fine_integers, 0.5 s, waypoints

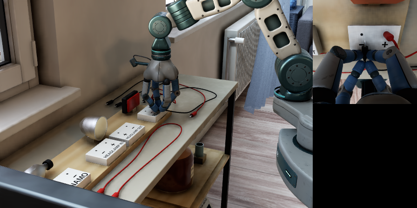R 501 -218 65, 0 0 -100, -94 -34 0, 12, tips 0 -18 157, 18 0 157, 0 13 155, -12 0 155. Base. Camera 517 1042 576, 0 -93 -37, -100 0 0
50109,-21800,6468,25742,-17982,-38,1200,0,-1826,15721,1791,0,15741,0,1275,15492,-1159,0,15458,0,0,0

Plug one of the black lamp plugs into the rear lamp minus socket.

49957,-21777,6090,25757,-17979,-26,0,0,-1480,15549,1194,0,15451,0,1274,15592,-1259,0,15458,2,-1,1
